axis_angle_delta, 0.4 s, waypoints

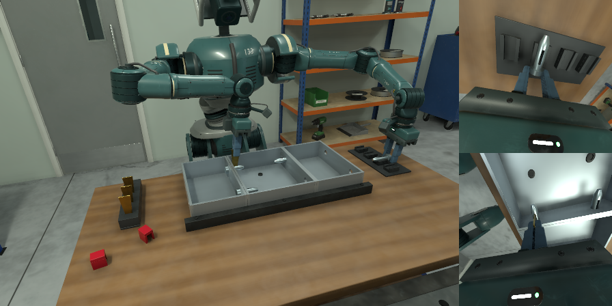R 325 -55 98, -1 -11 -99, 100 -1 -1, 2. L 406 465 26, -11 -1 -99, -99 1 11, 25. Base. Camera 1100 -258 489, -87 20 -44, 25 97 -5

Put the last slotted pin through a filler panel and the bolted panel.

right position: 0.0 0.0 -0.9; gripper: 0.0
left position: 0.0 0.0 -0.1; rotation: 0.96 -0.01 0.29 0.1; gripper: 1.4
base: 0.0 0.0 0.0
